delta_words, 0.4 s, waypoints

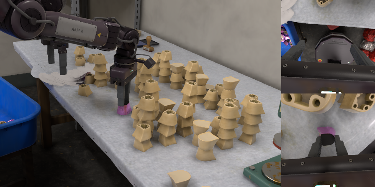R -34 480 1043, 0 100 0, -36 0 -93, 31. L -262 394 1113, 0 100 0, 51 0 -86, 110. Camera 527, 2 40 92, 100 -4 0

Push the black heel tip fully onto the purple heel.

R down 2 tipaway 0 open 19 L right 0 tipaway 0
